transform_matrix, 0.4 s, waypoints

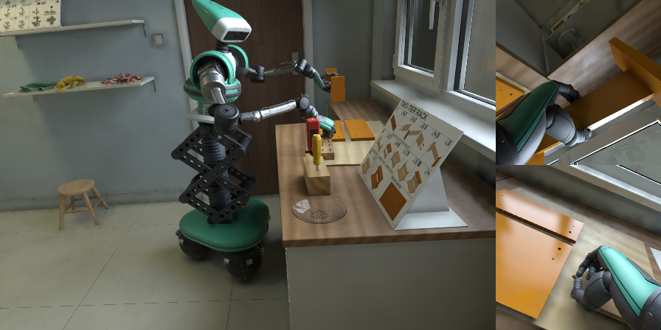R 554 -205 780, 0 32 -95, 100 0 0, 0, tips 18 37 106, 19 54 108, 7 44 67, -10 42 60, -22 40 54. L 635 337 944, 99 15 1, -1 -2 100, 54, tips 15 -12 124, 24 -81 125, 6 -81 125, -10 -43 56, -22 -42 51. Base. Camera 501 -1820 1291, -18 92 -36, 98 16 -9
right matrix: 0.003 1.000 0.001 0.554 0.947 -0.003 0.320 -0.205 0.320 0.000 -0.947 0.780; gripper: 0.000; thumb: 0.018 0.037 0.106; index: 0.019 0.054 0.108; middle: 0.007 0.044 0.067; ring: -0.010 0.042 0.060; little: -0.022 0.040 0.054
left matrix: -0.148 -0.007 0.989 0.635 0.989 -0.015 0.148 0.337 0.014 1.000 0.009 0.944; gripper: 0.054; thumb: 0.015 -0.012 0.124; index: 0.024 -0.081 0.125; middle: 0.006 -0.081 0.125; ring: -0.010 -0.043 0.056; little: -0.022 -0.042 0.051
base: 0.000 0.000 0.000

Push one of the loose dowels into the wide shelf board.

right matrix: 0.002 1.000 0.006 0.554 0.982 -0.003 0.191 -0.214 0.191 0.006 -0.982 0.785; thumb: 0.018 0.040 0.105; index: 0.019 0.052 0.107; ring: -0.010 0.042 0.059
left matrix: -0.149 -0.007 0.989 0.634 0.989 -0.016 0.148 0.337 0.014 1.000 0.009 0.945; gripper: 0.039; thumb: 0.017 -0.041 0.119; index: 0.022 -0.064 0.123; middle: 0.006 -0.064 0.121; ring: -0.011 -0.042 0.056
